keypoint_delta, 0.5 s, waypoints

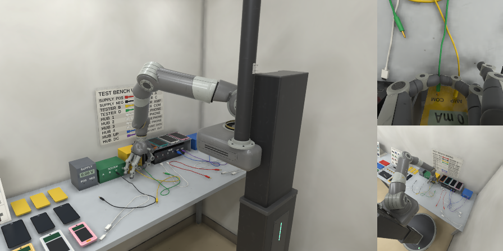R -256 688 1383, 0 100 0, -70 0 -71, 0, tips 0 -13 158, 30 95 176, 0 7 161, -30 95 176. Base. Camera 721, 0 30 96, 100 -1 0

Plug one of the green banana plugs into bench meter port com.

R502501498500500501499500501t500510494i500501499m500485490r500501500 B500500500
